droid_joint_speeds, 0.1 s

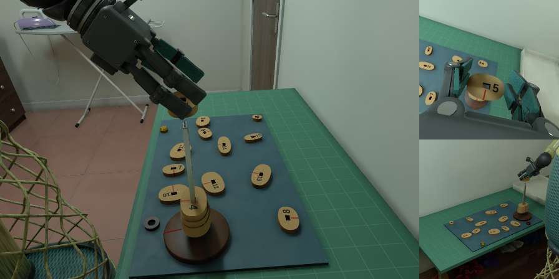R joints 135 43 23 139 30 54 -61, 646 -245 340, 70 -3 -71, -4 -100 0, 71. Torso joints 819. Camera 653 -638 498, 5 84 -54, 99 -9 -5

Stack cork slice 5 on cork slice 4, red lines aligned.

[-0.25, -0.03, 0.02, -0.05, -0.23, 0.09, 0.15, 0.42, 0.001]
